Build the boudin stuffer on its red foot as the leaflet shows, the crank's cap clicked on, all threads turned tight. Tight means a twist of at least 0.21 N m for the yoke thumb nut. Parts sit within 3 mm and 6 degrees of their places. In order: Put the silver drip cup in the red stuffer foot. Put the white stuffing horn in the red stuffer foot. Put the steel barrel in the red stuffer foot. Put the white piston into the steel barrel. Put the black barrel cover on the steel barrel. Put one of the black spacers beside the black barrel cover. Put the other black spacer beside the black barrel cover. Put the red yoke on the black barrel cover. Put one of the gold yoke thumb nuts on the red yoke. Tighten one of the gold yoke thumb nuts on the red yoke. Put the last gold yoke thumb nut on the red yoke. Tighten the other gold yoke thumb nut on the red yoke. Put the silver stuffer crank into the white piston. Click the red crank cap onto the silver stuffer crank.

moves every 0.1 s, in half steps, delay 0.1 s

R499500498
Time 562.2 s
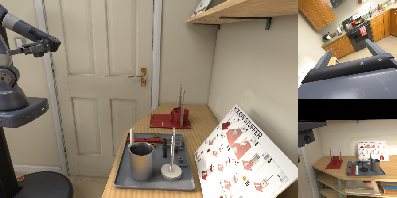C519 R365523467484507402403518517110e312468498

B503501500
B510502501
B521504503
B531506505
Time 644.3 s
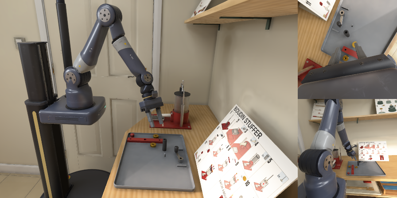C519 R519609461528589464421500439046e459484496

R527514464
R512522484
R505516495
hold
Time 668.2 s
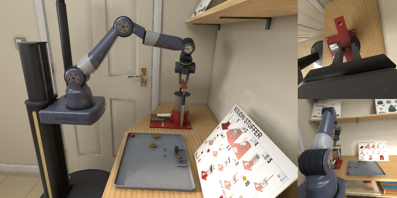C519 R557573531501594534600500494028e474495510

R498508499
R498514499
hold
hold
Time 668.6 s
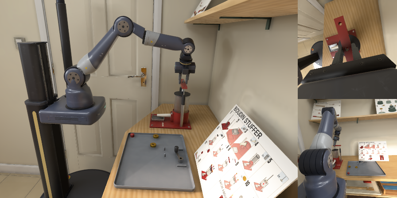C519 R557573531502594534600500495028e474495510

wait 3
R498504499
R498498499
hold
R498502499
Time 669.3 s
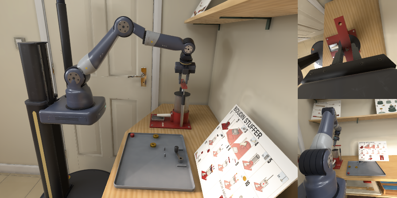C519 R557573531501594534600501495028e474495510

R498508499
R498514501
hold
hold
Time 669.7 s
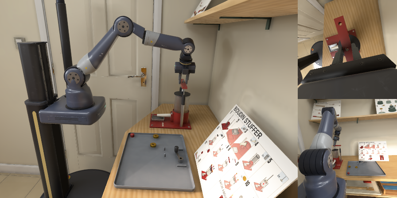C519 R557573531502594534600500494028e474495510

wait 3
R498504499
R498498499
hold
R498502499
R498508499
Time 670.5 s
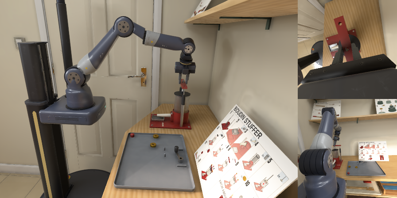C519 R557573531501594534600501495028e474495510

R498512501
R498514501
hold
hold
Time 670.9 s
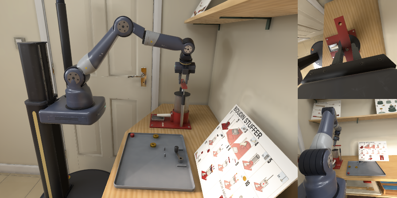C519 R557573531502594534600500495028e474495510

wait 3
R498504499
R498498499
hold
R498502499
R498508499
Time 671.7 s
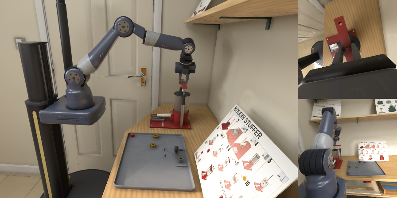C519 R557573531501594534600501495028e474495510

R498514501
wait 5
R498510499
R498504499
R498500499
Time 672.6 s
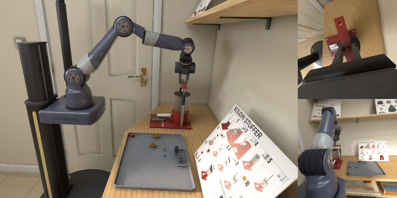C519 R557573531502594534600500495028e474495510

R499494498
hold
hold
hold
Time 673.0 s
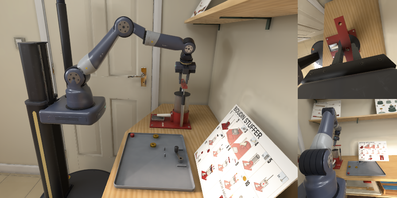C519 R558572531501594534600501495028e475496510

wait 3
R498500499
R496504501
R496506501
R498504499
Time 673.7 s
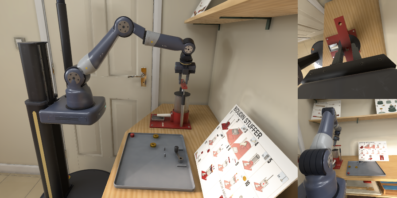C519 R557573531501594534600501495028e475495510

R498504499
R498506499
hold
hold
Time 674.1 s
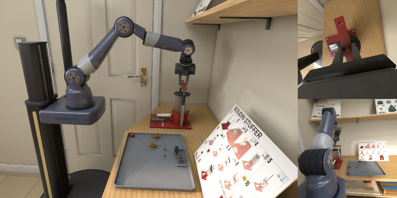C519 R557575531501594534600500495028e475496510

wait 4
R498502501
R498506501
R498510499
R498510499
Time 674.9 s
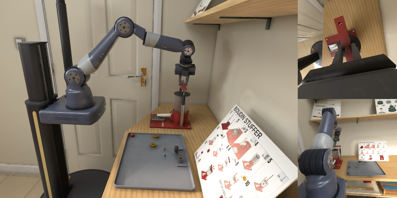C519 R558575531501594534600501495028e475496510

hold
hold
hold
R498510499
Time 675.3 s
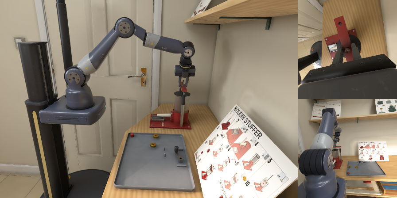C519 R558577531501594534600501494028e476496510

R498522499
R498526499
R498520499
R498510499
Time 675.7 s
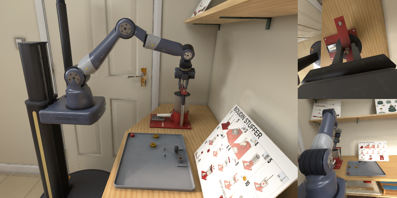C519 R558581531501594534600501494028e477498510

hold
hold
R498500501500500500513
hold
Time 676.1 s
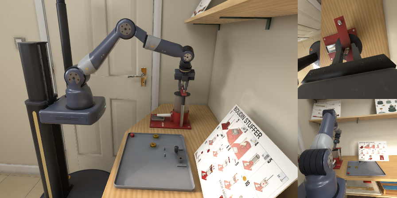C519 R558583531502594534600500495028e477498510

hold
hold
R497490495
R495476491
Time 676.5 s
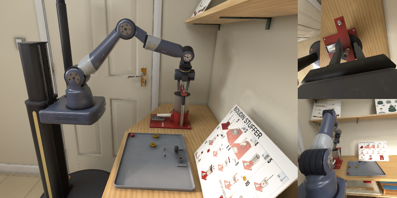C519 R558583531501594534600500495041e477498510

R500464475500504500500
R504458453498508501500
R504460424498518501500
R499466397496528501500
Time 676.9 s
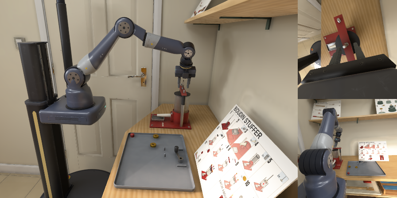C519 R558577526502594533600501492041e475496508

R485482384494536500515
R466502383494544500500
R450526393496550499500
R438550407496552499500
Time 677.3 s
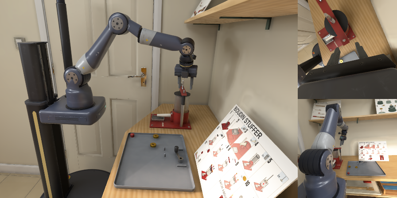C519 R555573502510595528594500465055e469491499

R433570421497556497500
R434580431499558496500
R433588435500558494500
R438590440500556494500
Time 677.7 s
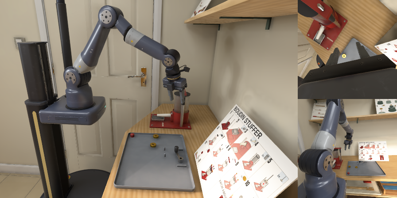C519 R542587484522595520571498430056e461485493

R436592441502554493500
R433590437504550493500
R429576438506544490500
R422564440506540490500
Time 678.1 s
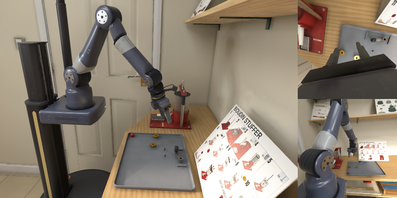C519 R530605472533594512542497409056e460487486

R417550448504534493500
R428530464503522497500
R451526478501514498500
R481530491
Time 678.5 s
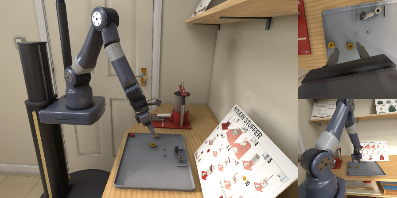C519 R512619459541591505514500401056e457489477

R499528498
hold
hold
R501498502
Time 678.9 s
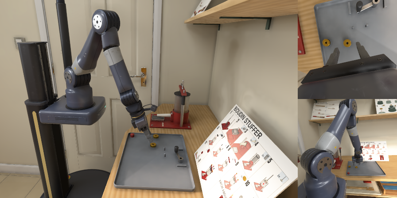C519 R510624458542591504511500401056e459492474

hold
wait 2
R501500502
hold
hold
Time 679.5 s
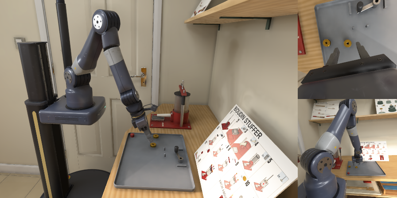C519 R511624458542591504511500401056e459492474

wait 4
R504510501
R508522500
R515534500
R517540502
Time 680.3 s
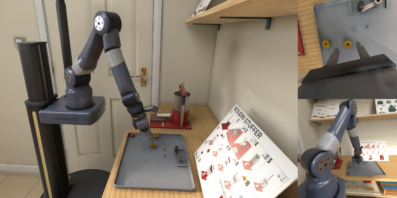C519 R511625459542591504511500401056e461494473

R515534502
R509522502
R504510501
hold
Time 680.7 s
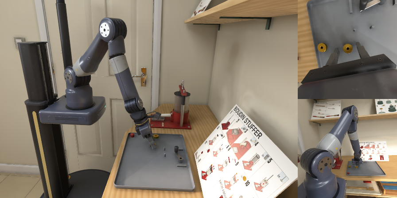C519 R515633459542591504511500401056e467500471

hold
R498498501501500502460
R498498501501500502460
R498498501500500500460
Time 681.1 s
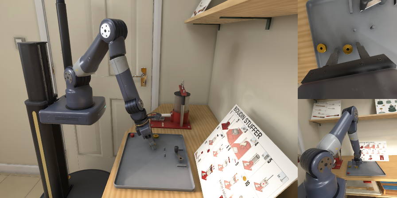C519 R515634459542591504511500401056e467500471

R498498501500500500460
R498500501500500500465
R500500500
hold
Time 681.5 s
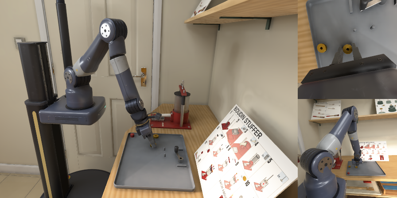C519 R515634459541591504511500401029e467500471

hold
R499484502
R498466509
R500450539500496500500
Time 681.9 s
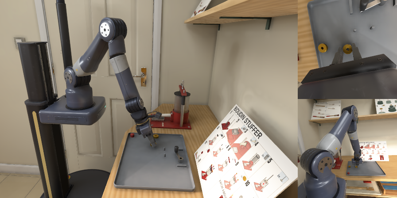C519 R515632459541591504511500401029e467499472

R502440570500494500500
R509428593500492500500
R514420598502490499500
R521414600502486499500
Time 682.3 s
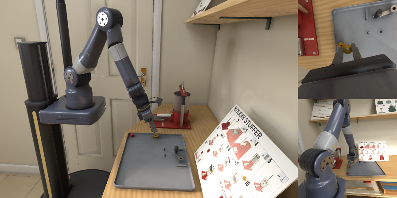C519 R516618475541591506516500401029e461489484

R527414598500486500500
R532414597500486500500
R534414596502484501500
R538416595502484501500
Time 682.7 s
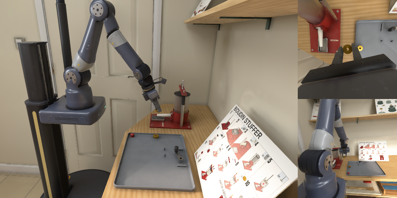C519 R522599496539591510527499404029e451478500

R542418594502484499500
R548424595502484499500
R553426597502486499500
R558432598502486499500
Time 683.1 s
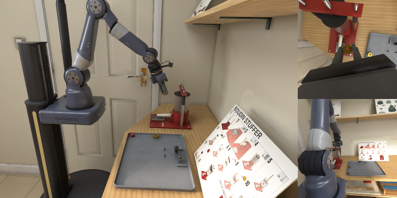C519 R532582518537592515538500407029e444475509

R562438599502486499500
R567452594502488499500
R567466586501490498500
R559484571501492498500
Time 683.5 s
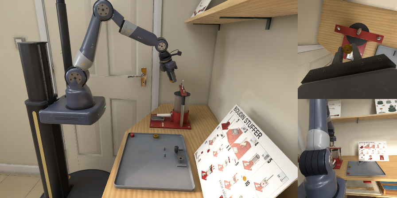C519 R546570539536592519546500411029e449477515

R546496554
R529510531500498500500
R511518511
R502514501
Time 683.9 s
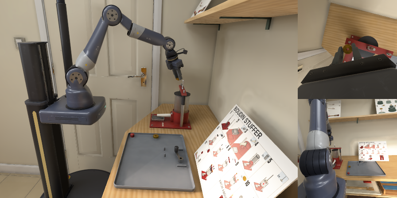C519 R554571549535592520549500413029e457482520

hold
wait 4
R497498497
hold
hold
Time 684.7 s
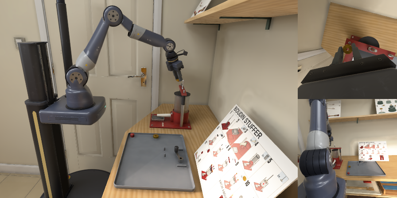C519 R555572549535591520549500413029e458483521

hold
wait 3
R508502500
R518506499501500498500
R523510500
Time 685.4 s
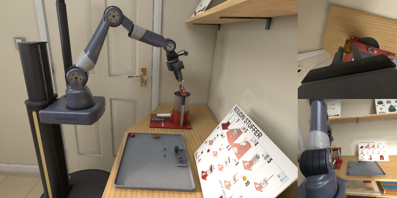C519 R555572549535591520549500413029e459483521

R521506501
R510504499
R501500498
R498502499
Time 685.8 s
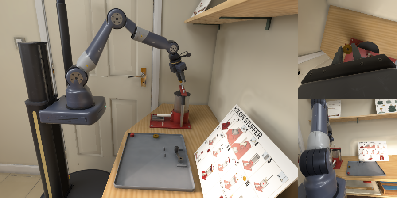C519 R560574550536591520549500413029e463486521

R498506499
R498510499
R498510499
R498512499
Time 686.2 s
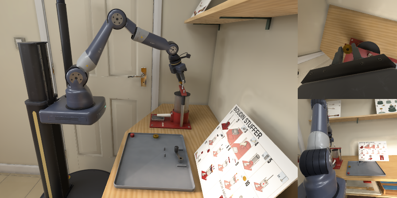C519 R560576550536591520549500413029e463486521

R498510499
R498506499
hold
hold
R498500499500500500511
